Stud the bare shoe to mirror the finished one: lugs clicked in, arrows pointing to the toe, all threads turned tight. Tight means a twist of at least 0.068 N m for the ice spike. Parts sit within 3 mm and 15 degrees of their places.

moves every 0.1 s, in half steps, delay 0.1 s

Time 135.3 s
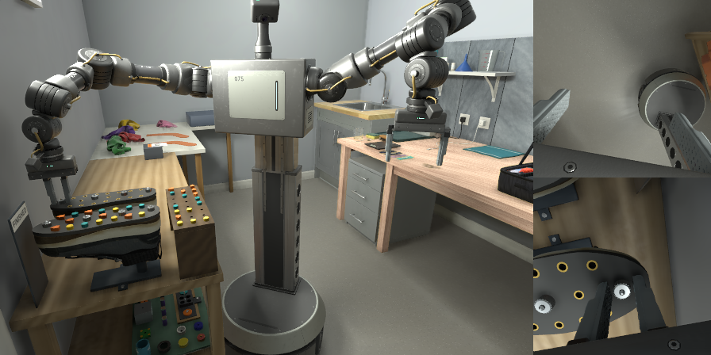C520 R349596465500600500410500456025e362506522 L592564449500600500406500533110e625473496

R500500500500396500500e499500502
R500498500499396502500e500498500
R500500500500400500500
R500500500500422500500e499500502
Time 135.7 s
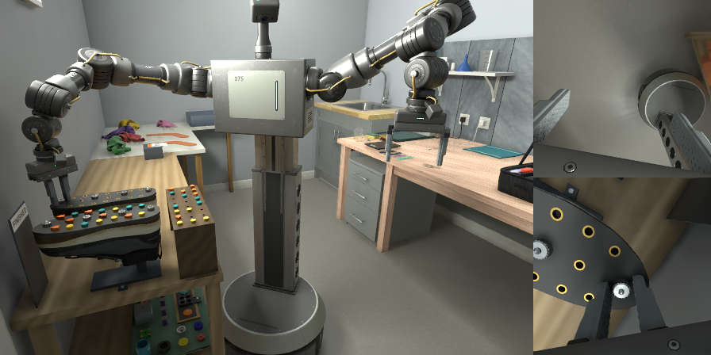C520 R349596465500600500462500408025e362506522 L592564449500600500406500533110e625473496

R500500500500448500482
R499500502500484500500e493512506
R500500500500518500500
R500500500500562500500
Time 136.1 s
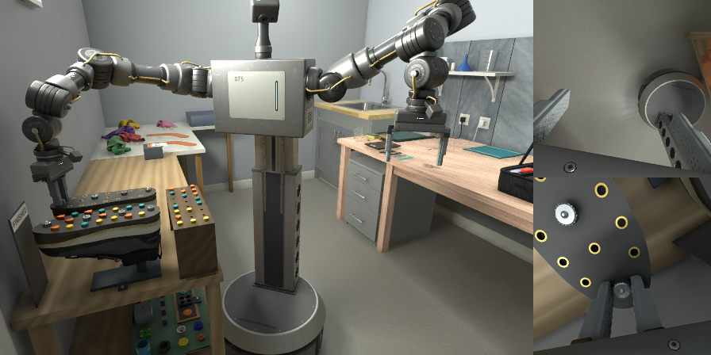C520 R349596465500600500500500400017e362506522 L592564449500600500406500533110e625473496

R500500500500596500500
R500500500500614500500e494518504
R500500500500618500500e497508503
R500500500500620500500e500500500
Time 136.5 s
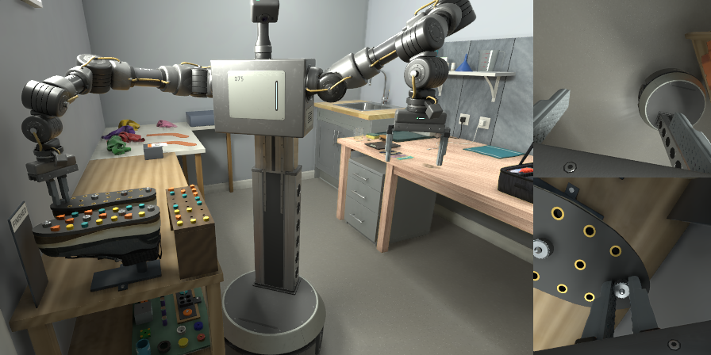C520 R349596465500600500445500416016e361510522 L592564449500600500406500533110e625473496

R500500500500618500500e500500500
R500500500500618500500e500500500
R500500500500618500500e499498502
R500500500500620500500e499498502
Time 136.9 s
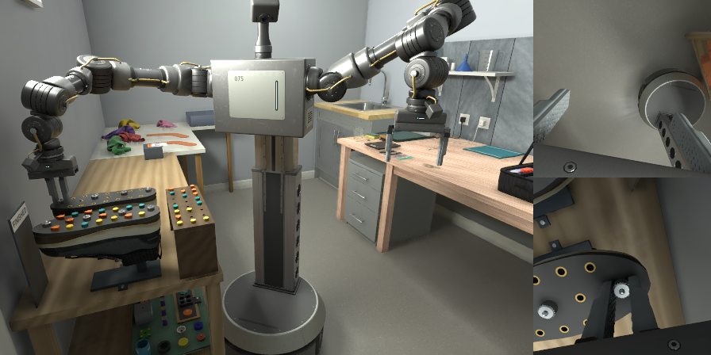C520 R349596465500600500401500484016e361510522 L592564449500600500406500533110e625473496

R500500500500618500500e500500500
R500500500500620500500e500500500
R500500500500616500500
R500500500500596500500
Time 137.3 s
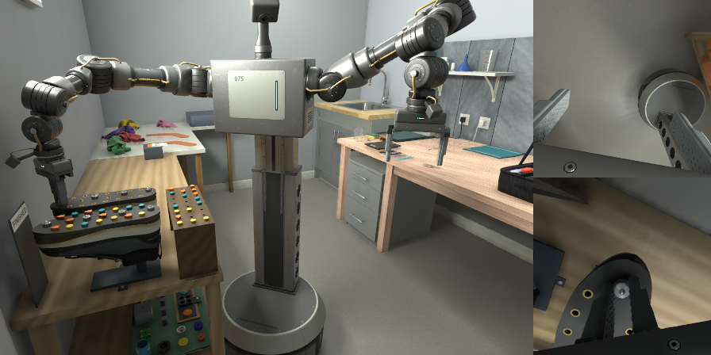C520 R349596465500600500422500563016e361510522 L592564449500600500406500533110e625473496

R500500500498574499500
R500500500500540500500
R500500500500516500500
hold
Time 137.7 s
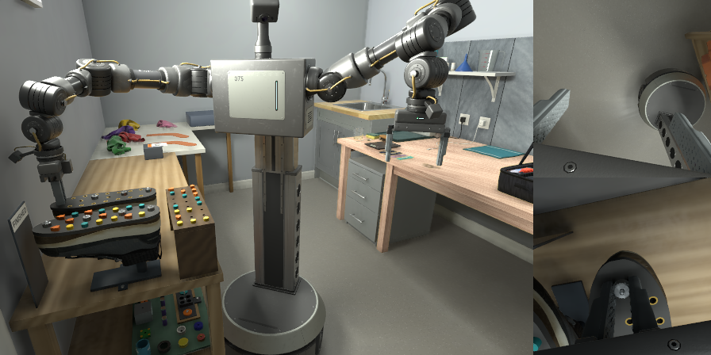C520 R349596465500600500463500593016e360512522 L592564449500600500406500533110e625473496

hold
R500500500500488500510
R500500500500470500509
R500500500500440500500
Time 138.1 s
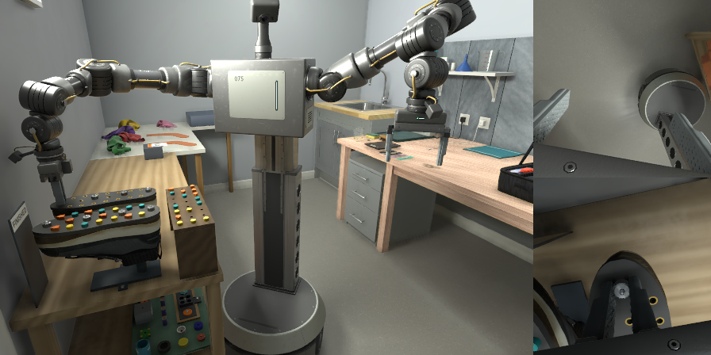C520 R349596465500600500459500591016e360512522 L592564449500600500406500533110e625473496

R500500500500414500500
R500500500500400500500e502482501
R500500500500396500500
R500500500500398500500
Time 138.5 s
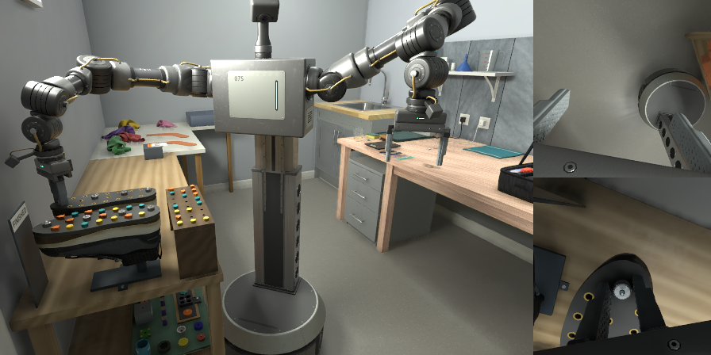C520 R349596465500600500415500552025e361510522 L592564449500600500406500533110e625473496

R502500501500396500500e504480500
R500500500500396500500
R500498500500396500500
R500500500500398500500e499500502
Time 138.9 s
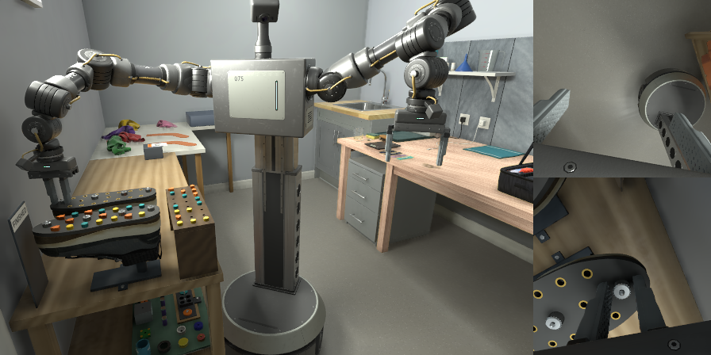C520 R349596465500600500402500482025e362506522 L592564449500600500406500533110e625473496

R500500500500398500500
R499502502500396500500e497506503
R500498500499396502500
R499500502500398500500e499498502
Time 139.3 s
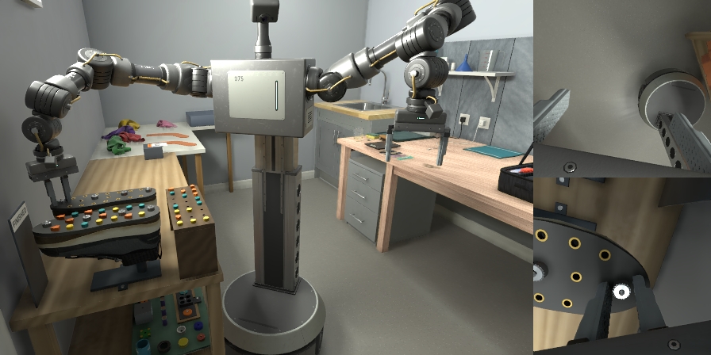C520 R349596465501600500438500421025e362506522 L592564449500600500406500533110e625473496

R500498500500400500500e500502500
R500500500500420500500
R500500500500448500482
R500500500500482500500
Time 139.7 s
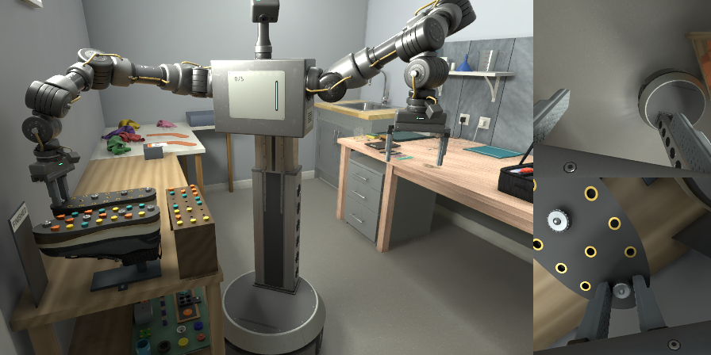C520 R349596465500600500495500400025e362506522 L592564449500600500406500533110e625473496

R500500500500514500500
R500500500500554500500
R500500500500586500500
R500500500500602500500
